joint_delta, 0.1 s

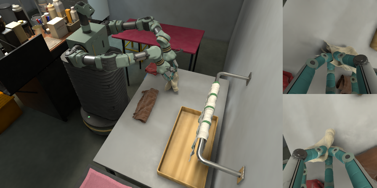R joints 108 15 -107 70 -107 75 4, 686 -54 905, 42 12 -90, -76 -50 -42, 4, tips 0 -16 145, 2 -1 146, -12 4 146. L joints 101 15 -95 69 -121 85 0, 688 51 906, 43 -12 -90, 76 -50 43, 4, tips 0 17 145, 3 2 147, -9 -2 147. Torso joints 210. Base. Camera 918 -978 1769, -30 61 -73, 92 40 -4

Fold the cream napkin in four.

R505522493566443462577497t500508496i485493490m515494492 L498519498562452472564502t500492496i483506489m517506490 B500500500
